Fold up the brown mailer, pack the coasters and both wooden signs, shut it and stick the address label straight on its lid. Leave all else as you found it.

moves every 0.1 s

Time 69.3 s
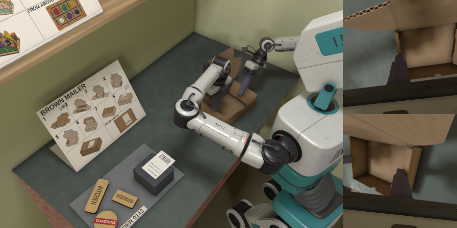C547 R585771534466589470566545560000e683702545 L549764501500600501574500567000e513698436

R504510505510500487500
R504510505510500487500e477481497
R505509506510500488500e477481496
R506508507510500488500e478486496
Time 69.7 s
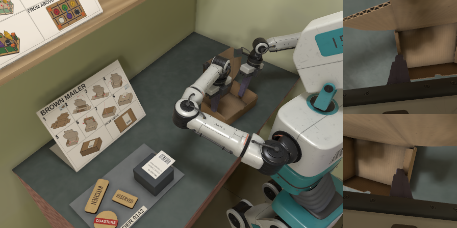C547 R586773535482597484572524565000e673694544 L549764501500600501574500567000e513698436

R507507507511500487500
R507506509511500487500
R509505510511501487500
R510505510510501488500
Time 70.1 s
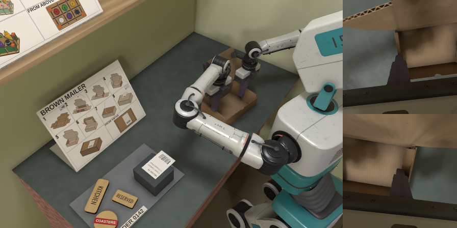C547 R587774536498600499574502567000e663689541 L549764502500600501574499567000e513698436

R508505509507500491500
R506506508503500495500
R506507507501501498500
R505508507500501499500
